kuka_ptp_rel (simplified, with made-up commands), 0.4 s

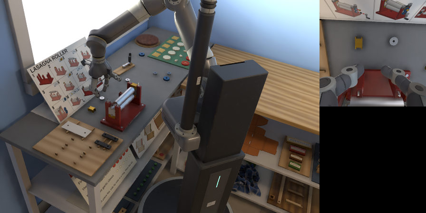R joints -14 35 45 105 -48 63 106, 411 392 979, 1 -2 -100, 65 -76 2, 33, tips 0 -29 176, 30 123 158, 0 27 178, -30 123 159. Torso joints 778. Base. Camera -822 657 1870, 71 -35 -62, -38 -92 8

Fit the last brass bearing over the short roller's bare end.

PTP_REL {A1 -8.13, A2 9.73, A3 -4.49, A4 -8.39, A5 -3.32, A6 -0.93, A7 3.64}
GRIP(32.5)
